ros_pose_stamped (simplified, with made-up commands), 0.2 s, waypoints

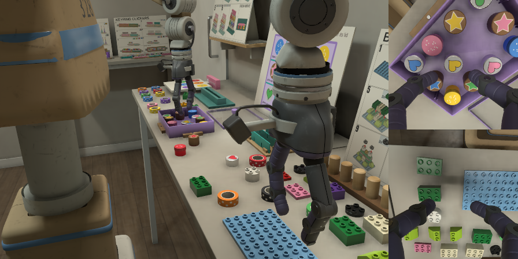R 312 -330 118, 0 0 -100, 0 100 0, 43, tips 0 -30 146, 0 29 146. L 346 369 67, 0 0 -100, 66 75 0, 38, tips 0 27 146, 0 -27 147. Base. Camera 111 -656 363, 23 91 -33, 96 -26 -5
right_pose: {position: {x: 0.3123, y: -0.3302, z: 0.1176}, orientation: {x: 0.000, y: 1.000, z: 0.001, w: 0.001}}
right_gripper: {position: 0.0429}
right_thumb: {thumb_x: 0.0000, thumb_y: -0.0304, thumb_z: 0.1463}
right_index: {index_x: 0.0000, index_y: 0.0291, index_z: 0.1463}
left_pose: {position: {x: 0.3459, y: 0.3690, z: 0.0671}, orientation: {x: 0.352, y: 0.936, z: 0.001, w: 0.002}}
left_gripper: {position: 0.0380}
left_thumb: {thumb_x: 0.0000, thumb_y: 0.0275, thumb_z: 0.1457}
left_index: {index_x: 0.0000, index_y: -0.0271, index_z: 0.1467}
base: {forward: 0.0000, left: 0.0000, turn_left: 0.000}

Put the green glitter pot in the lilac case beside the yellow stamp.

right_pose: {position: {x: 0.3300, y: -0.3407, z: 0.1145}, orientation: {x: 0.030, y: 1.000, z: 0.000, w: 0.000}}
right_gripper: {position: 0.0432}
right_thumb: {thumb_x: 0.0000, thumb_y: -0.0297, thumb_z: 0.1455}
right_index: {index_x: 0.0000, index_y: 0.0294, index_z: 0.1464}
left_pose: {position: {x: 0.3441, y: 0.3681, z: 0.0857}, orientation: {x: 0.352, y: 0.936, z: 0.001, w: 0.002}}
left_gripper: {position: 0.0381}
left_thumb: {thumb_x: 0.0000, thumb_y: 0.0268, thumb_z: 0.1457}
left_index: {index_x: 0.0000, index_y: -0.0272, index_z: 0.1466}
